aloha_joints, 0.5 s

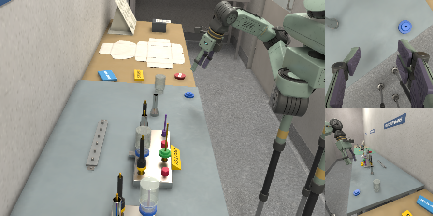R joints 112 108 -51 123 108 -103 -110, 494 -276 207, 22 -27 -94, -78 -63 0, 59. Torso joints 600. Base. Camera 1009 981 715, -25 -84 -47, -97 25 7
[1.956, 1.882, -0.898, 2.154, 1.884, -1.793, -1.925, 0.49, 0.600, 0.000, 0.000, 0.000]

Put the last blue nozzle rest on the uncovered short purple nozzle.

[2.049, 1.779, -1.093, 2.107, 1.661, -1.734, -1.934, 0.49, 0.600, 0.000, 0.000, 0.000]
